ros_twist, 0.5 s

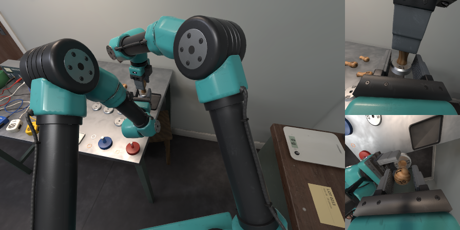R 675 16 226, 0 1 -100, 89 -46 -1, 44. L 668 19 180, 94 -28 20, -29 -96 0, 51. Camera 47 -13 699, 65 -11 -75, -17 -99 0

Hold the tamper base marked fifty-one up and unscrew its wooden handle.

right_twist: {linear: {x: 0.000, y: 0.000, z: 0.000}, angular: {x: -0.01, y: 0.00, z: 0.32}}
right_gripper: {position: 0.022}
left_twist: {linear: {x: 0.000, y: 0.000, z: 0.000}, angular: {x: 0.00, y: 0.00, z: 0.00}}
left_gripper: {position: 0.040}
